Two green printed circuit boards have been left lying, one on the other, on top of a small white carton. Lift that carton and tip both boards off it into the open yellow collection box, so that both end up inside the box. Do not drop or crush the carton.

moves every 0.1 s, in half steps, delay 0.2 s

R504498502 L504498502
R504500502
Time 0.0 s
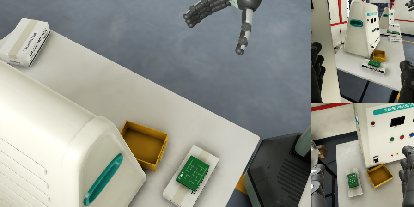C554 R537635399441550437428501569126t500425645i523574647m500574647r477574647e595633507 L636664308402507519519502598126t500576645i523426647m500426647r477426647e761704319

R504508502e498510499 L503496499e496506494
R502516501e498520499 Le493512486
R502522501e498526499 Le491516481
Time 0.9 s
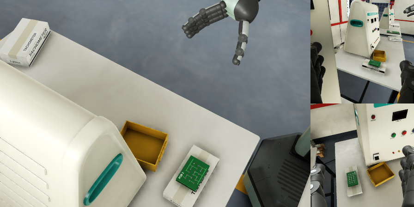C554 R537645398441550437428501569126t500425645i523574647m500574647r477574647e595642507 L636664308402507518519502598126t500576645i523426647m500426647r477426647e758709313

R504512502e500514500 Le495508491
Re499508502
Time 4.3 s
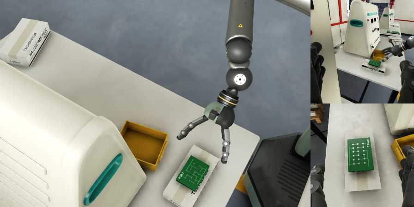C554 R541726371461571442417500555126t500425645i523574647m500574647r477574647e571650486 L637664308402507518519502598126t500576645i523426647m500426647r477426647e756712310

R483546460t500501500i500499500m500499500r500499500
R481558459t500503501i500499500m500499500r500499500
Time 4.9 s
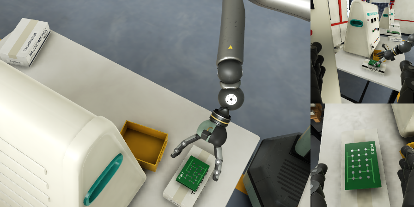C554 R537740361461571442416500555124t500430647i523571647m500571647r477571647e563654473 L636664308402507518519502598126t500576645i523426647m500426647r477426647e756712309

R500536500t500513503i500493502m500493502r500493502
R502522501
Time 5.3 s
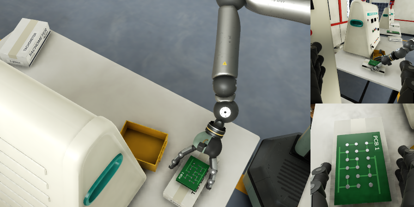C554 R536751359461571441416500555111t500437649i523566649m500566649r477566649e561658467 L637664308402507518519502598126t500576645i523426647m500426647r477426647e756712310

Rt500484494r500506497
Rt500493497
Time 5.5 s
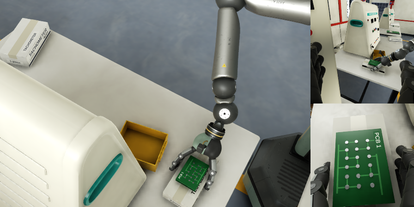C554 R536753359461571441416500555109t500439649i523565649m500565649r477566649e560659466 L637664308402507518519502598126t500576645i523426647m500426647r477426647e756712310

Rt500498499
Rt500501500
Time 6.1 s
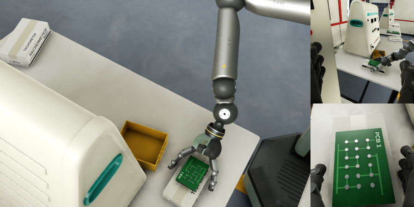C554 R536753359461571442416500555126t500427644i523571647m500571647r477571646e560659466 L637664308402507518519502598126t500576645i523426647m500426647r477426647e756712310

R501502498t500506501i500496500m500496500r500494501
Rt500509500i500492499m500492499r500491500
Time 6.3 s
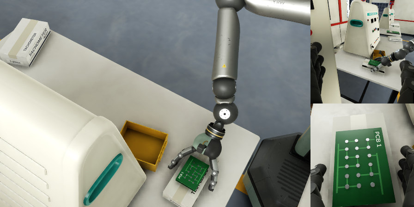C554 R536753359461571441416500555126t500427644i523571647m500571647r477571646e560659466 L637664308402507518519502598126t500576645i523426647m500426647r477426647e756712310

Rt500511500i500490500m500490500r500489500
R502498501t500509500i500490500m500490500r500489500
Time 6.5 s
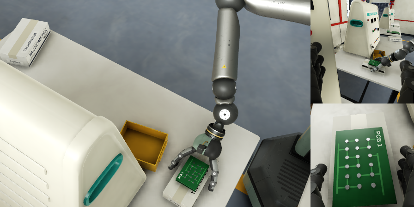C554 R536753359461571442416500555122t500429645i523569647m500569647r477569647e560659466 L637664308402507518519502598126t500576645i523426647m500426647r477426647e756712310

Rt500507500i500490500m500490500r500489500
Rt500506500i500489500m500489500r500490500
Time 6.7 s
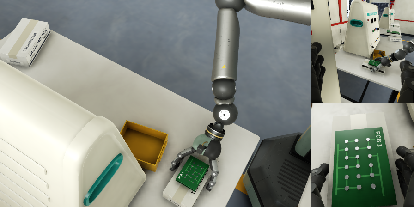C554 R536753359461571441416500555109t500436645i523563647m500563647r477562647e560659466 L636664308402507518519502598126t500576645i523426647m500426647r477426647e756712310

Rt500504500i500496500m500496500r500501500
Rt500498500i500501500m500501500r500501500
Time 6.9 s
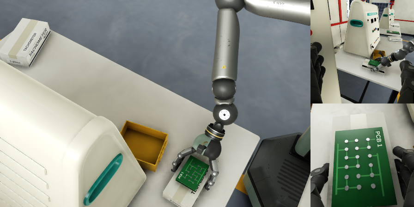C554 R535754359461571441416500555099t500440645i523557647m500557647r477556647e560659466 L637664308402507518519502598126t500576645i523426647m500426647r477426647e756712310

Rt500504501i500500501m500500501r500498500
Rt500508502i500497501m500497501r500494501
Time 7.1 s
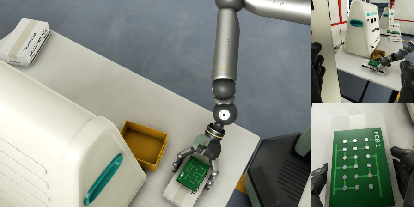C554 R536754359461571441416500555098t500440645i523555647m500555647r477556647e560659466 L636664308402507518519502598126t500576645i523426647m500426647r477426647e756712310

Rt500509502i500495501m500495501
Rt500511501i500492500m500492500r500492500
Ri500492500m500492500
Rr500492500
R502498501
Rt500511501
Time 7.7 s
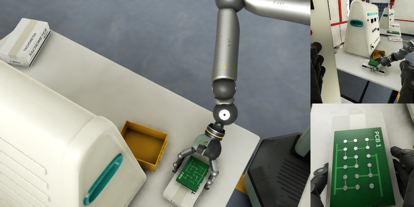C554 R535754359461571441416500555095t500441645i523553647m500553647r477553647e560659466 L636664308402507518519502598126t500576645i523426647m500426647r477426647e756712310

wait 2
R501484503
R501466503
R503446503500506500500
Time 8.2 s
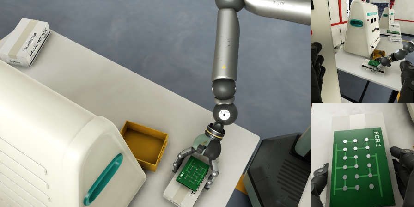C554 R535754359461571441416500555095t500441645i523553647m500553647r477553647e560659466 L637664308402507518519502598126t500576645i523426647m500426647r477426647e756712310

R505434509500512500500
R507436514498522499500 L504498502
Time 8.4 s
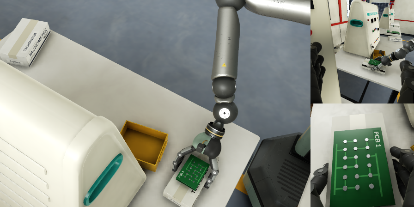C554 R535751359461571442416500555095t500441645i523553647m500553647r477553647e561658467 L636664308402507518519502598126t500576645i523426647m500426647r477426647e756712310

R507448518500532500500
R506460522500534500500
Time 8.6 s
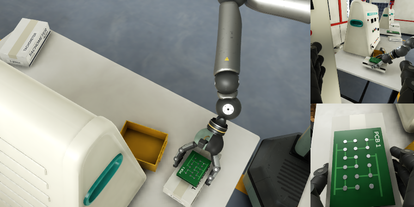C554 R536744360459572443419500558095t500441645i523553647m500553647r477553647e562656470 L636664308402507518519502598126t500576645i523426647m500426647r477426647e756712310

R502468520500534500500
R500476520500532500500
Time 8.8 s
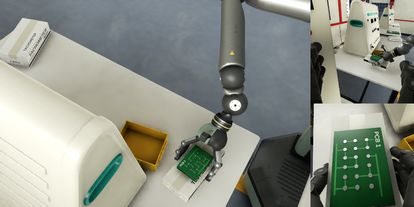C554 R536739363453572449426500567095t500441645i523553647m500553647r477553647e562655471 L636664308402507518519502598126t500576645i523426647m500426647r477426647e756712310

R499480517500530500500
R497486516500528500500
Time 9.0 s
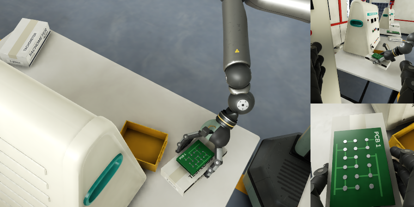C554 R536736365447572455436500576095t500441645i523553647m500553647r477553647e561655470 L636664308402507518519502598126t500576645i523426647m500426647r477426647e756712309

R496488514500526500500
R494490513500526500500e481498448
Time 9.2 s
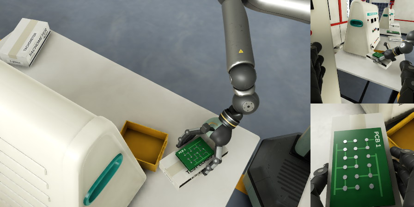C554 R535733368441571462447500585095t500441645i523553647m500553647r477553647e559655465 L636664308402507518519502598126t500576645i523426647m500426647r477426647e756712309

R493490512502526501500
R489492510502528501500
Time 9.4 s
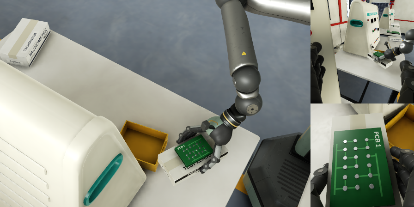C554 R534733369438571467453500588095t500441645i523553647m500553647r477553647e559655463 L636664308402507518519502598126t500576645i523426647m500426647r477426647e756712309

R491494511503528499500
R492494509500526500500e487490440
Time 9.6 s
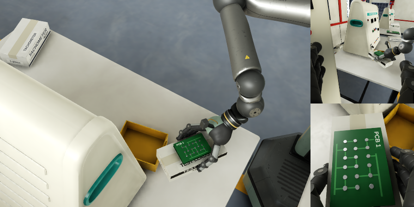C554 R533732370435571473461500592095t500441645i523553647m500553647r477553647e557655457 L636664308402507518519502598126t500576645i523426647m500426647r477426647e756712309

R492496508500526500500e488470432
R491496507500526500500e490442422
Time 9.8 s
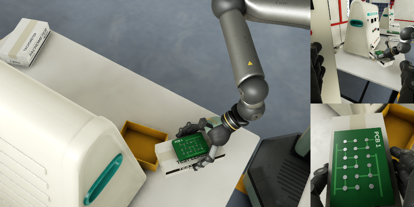C554 R532732372433572480471500596095t500441645i523553647m500553647r477553647e555655451 L636664308402507518519502598126t500576645i523426647m500426647r477426647e756712309

R486492507501528503500e497430416
R483492508501532503500e503434412
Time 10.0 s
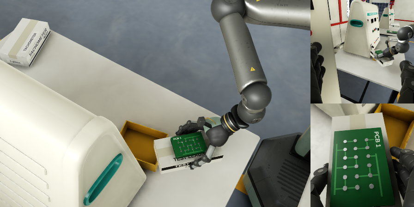C554 R530732373432572486480500598095t500441645i523553647m500553647r477553647e554652445 L636664308402507518519502598126t500576645i523426647m500426647r477426647e756712309

R483494508500534500500e509446413
R482494507500536500500e513458420 L504498502
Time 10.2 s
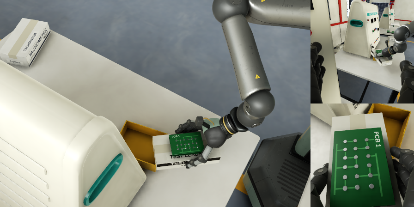C554 R529732373430571493490500600095t500441645i523553647m500553647r477553647e553644436 L636664308402507518519502598126t500576645i523426647m500426647r477426647e756712309

R479498508500536500500e515470426
R480500507500534500500e514480438
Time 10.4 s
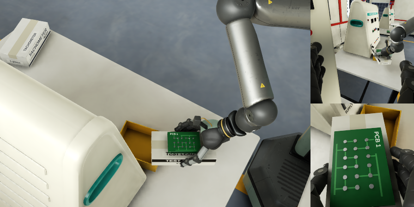C554 R527732374430571502503500600095t500441645i523553647m500553647r477553647e554638427 L636664308402507518519502598126t500576645i523426647m500426647r477426647e756712309

R482500505500530500500e511494448
R484502506500524500500e508498466
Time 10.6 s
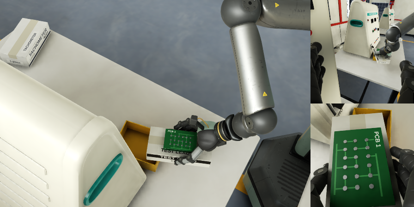C554 R524732375431571512517500599095t500441645i523553647m500553647r477553647e556635420 L636664308402507518519502598126t500576645i523426647m500426647r477426647e756712309

R487502505500518500500e506500476
R492500503500510500500
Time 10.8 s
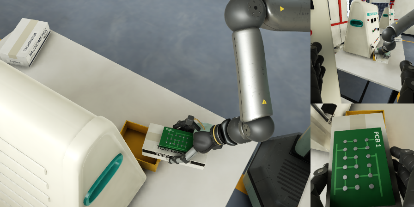C554 R521733376434571522531500595095t500441645i523553647m500553647r477553647e557634413 L636664308402507518519502598126t500576645i523426647m500426647r477426647e756712309

hold
hold
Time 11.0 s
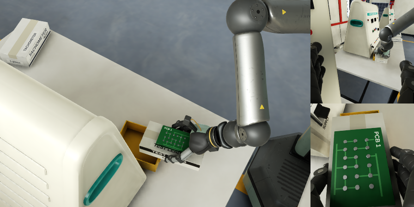C554 R520733377435572525536500593095t500441645i523553647m500553647r477553647e558634412 L636664308402507518519502598126t500576645i523426647m500426647r477426647e756712309

hold
R498502506499498497500
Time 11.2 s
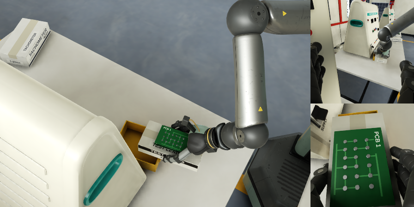C554 R519733377435572526537500593095t500441645i523553647m500553647r477553647e558634411 L636664308402507518519502598126t500576645i523426647m500426647r477426647e756712309

R489510510497498492500
R478514515494498484500
R472512514491498476500
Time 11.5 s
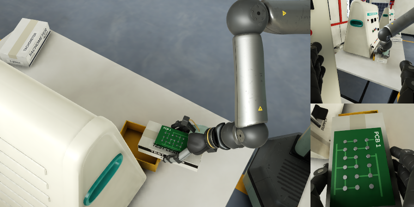C554 R519734377436572526537500593095t500441645i523553647m500553647r477553647e557634412 L637664308402507518519502598126t500576645i523426647m500426647r477426647e756712309

R474504510487500470500e488516569
R479496508486500466500e490520568
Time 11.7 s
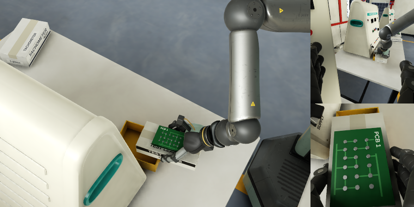C554 R517736379440576524536499593095t500441645i523553647m500553647r477553647e556635417 L637664308402507518519502598126t500576645i523426647m500426647r477426647e756712309

R481492509487500464500
R483492508486498466500
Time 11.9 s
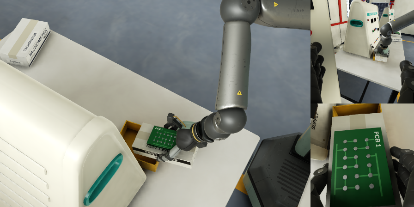C554 R514737380449583520536499593095t500441645i523553647m500553647r477553647e555636425 L636664308402507518519502598126t500576645i523426647m500426647r477426647e756712309

R485490504485498465500e497520532
R489488504486500466500e498516514
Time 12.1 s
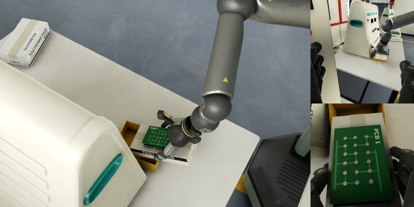C554 R511737381461591517536498593095t500441645i523553647m500553647r477553647e554638431 L636664308402507518519502598126t500576645i523426647m500426647r477426647e756712309

R498486506489500469500
R505480498490500474500
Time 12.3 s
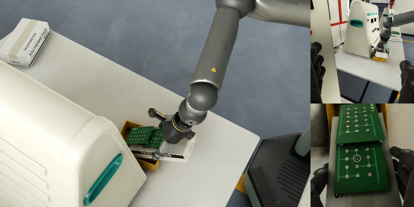C554 R510737381473596511535499594095t500441645i523553647m500553647r477553647e554640435 L636664308402507518519502598126t500576645i523426647m500426647r477426647e756712309

R515476496494500484500
R522476494499500493500
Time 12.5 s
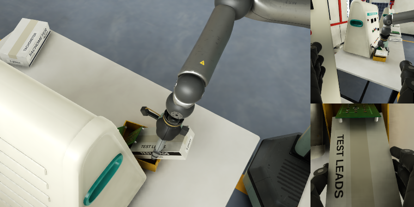C554 R509736381485599507535498594095t500441645i523553647m500553647r477553647e554640436 L636664308402507518519502598126t500576645i523426647m500426647r477426647e756712309

R525474493499500497500
R527472492e502484501
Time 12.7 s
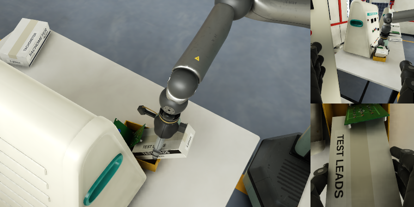C554 R511734381493600504535498594095t500441645i523553647m500553647r477553647e554640436 L636664308402507518519502598126t500576645i523426647m500426647r477426647e756712309

R532472492
R530472491
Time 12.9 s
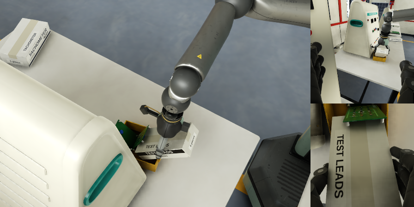C554 R513732380494600504535498594095t500441645i523553647m500553647r477553647e554639437 L636664308402507518519502598126t500576645i523426647m500426647r477426647e756712309

R519480495
hold
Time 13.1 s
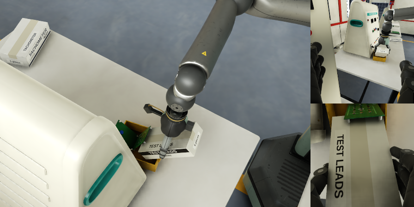C554 R516729379494600504535499594095t500441645i523553647m500553647r477553647e554637438 L636664308402507518519502598126t500576645i523426647m500426647r477426647e756712309

hold
hold
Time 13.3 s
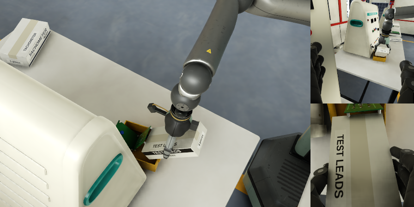C554 R518727378493600504535499594095t500441645i523553647m500553647r477553647e555637438 L637664308402507518519502598126t500576645i523426647m500426647r477426647e756712309

R515486496
R527476492
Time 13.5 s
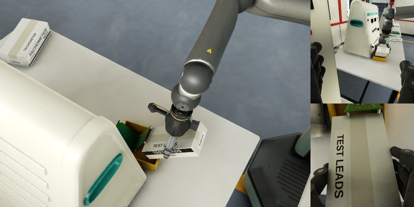C554 R518727378494600504535498594095t500441645i523553647m500553647r477553647e555637438 L636664308402507518519502598126t500576645i523426647m500426647r477426647e756712309

R531470489
R527472492
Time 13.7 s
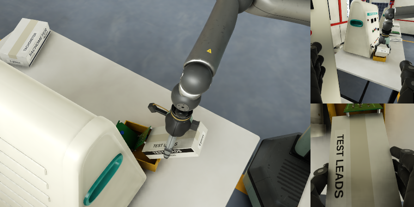C554 R519727378494600504535498594095t500441645i523553647m500553647r477553647e555636438 L636664308402507518519502598126t500576645i523426647m500426647r477426647e756712309

R518482495
hold
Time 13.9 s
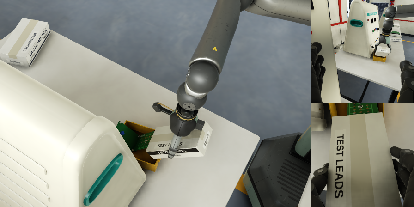C554 R522724377493600504535499594095t500441645i523553647m500553647r477553647e555636439 L636664308402507518519502598126t500576645i523426647m500426647r477426647e756712309

hold
hold
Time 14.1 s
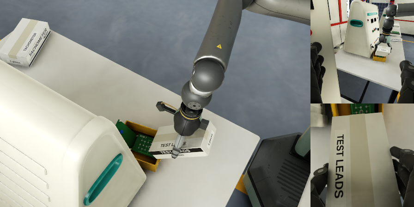C554 R524722376493600504535499594095t500441645i523553647m500553647r477553647e555635439 L637664308402507518519502598126t500576645i523426647m500426647r477426647e756712309

R492494508502502505500
R479494517505502513500
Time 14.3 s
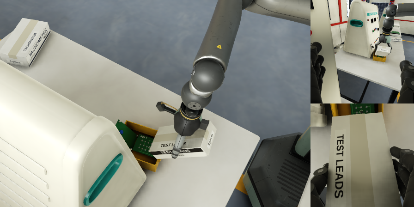C554 R524722376493600504535499594095t500441645i523553647m500553647r477553647e555635439 L636664308402507518519502598126t500576645i523426647m500426647r477426647e756712309

R468496523509502519500
R459498528511504524500
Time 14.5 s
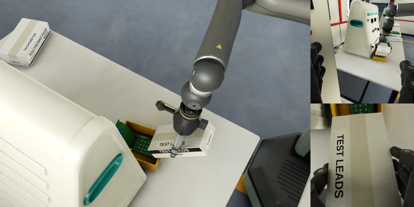C554 R522722377491599505536498593095t500441645i523553647m500553647r477553647e555635439 L636664308402507518519502598126t500576645i523426647m500426647r477426647e756712309

R452498531511504529500
R446500535513504532500
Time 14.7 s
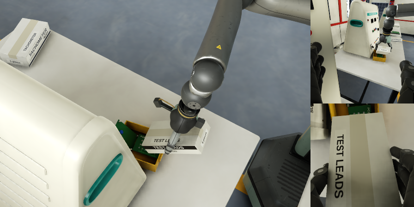C554 R518722380483598509537498593095t500441645i523553647m500553647r477553647e555635439 L636664308402507518519502598126t500576645i523426647m500426647r477426647e756712309

R443502536514504534500e500498489
R440504537514504534500e499500487
